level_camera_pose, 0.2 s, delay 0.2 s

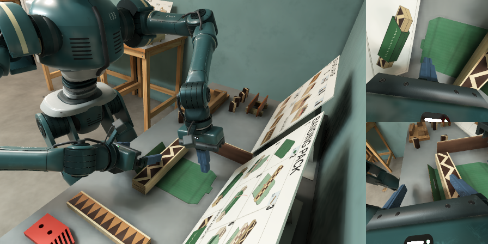R -94 459 538, 51 47 72, 84 -10 -52, 110. L 89 454 480, 22 97 -13, -83 26 50, 0. Base. Camera 500, 3 54 84, 100 -6 0
R477615384551547572584490448110 L522613370522597487417526550000 B500500500

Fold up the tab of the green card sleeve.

R476619385546550573585498448110 L529621358535591478422542547000
